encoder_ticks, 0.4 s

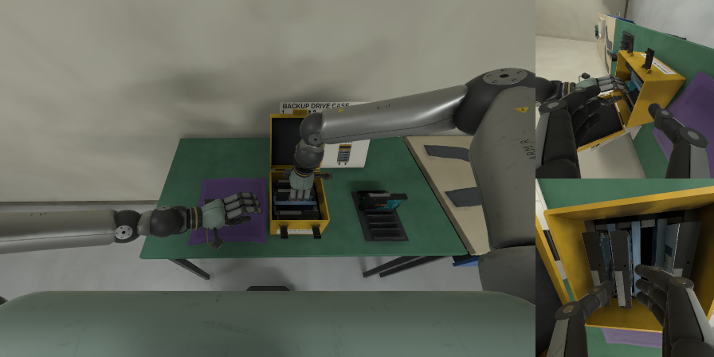R joints 95 25 -116 105 -63 -10 -11, 506 -106 944, 14 1 -99, -99 0 -14, 31, tips 0 -26 145, 23 23 147, 0 24 147, -23 24 147. L joints 68 68 -119 130 7 2 49, 384 55 1009, 29 -88 -38, -12 36 -93, 69, tips 0 44 145, 23 -43 146, 0 -43 147, -23 -43 146. Torso joints 842. Base. Head 0 55. Camera 127 2 1557, 57 0 -82, 0 -100 0
3130,2332,724,3247,1326,1940,1919,31,0,-26,145,23,23,147,0,24,147,-23,24,147,2818,2823,699,3527,2132,2069,2605,69,0,44,145,23,-43,146,0,-43,147,-23,-43,146,842,0,0,2048,2048,2674

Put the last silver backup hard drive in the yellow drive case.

3195,2479,689,3296,1323,2001,1816,40,0,-30,145,23,28,147,0,28,147,-23,28,147,2821,2826,700,3531,2128,2067,2608,69,0,44,145,23,-43,146,0,-42,147,-23,-42,146,838,0,0,2048,2048,2674
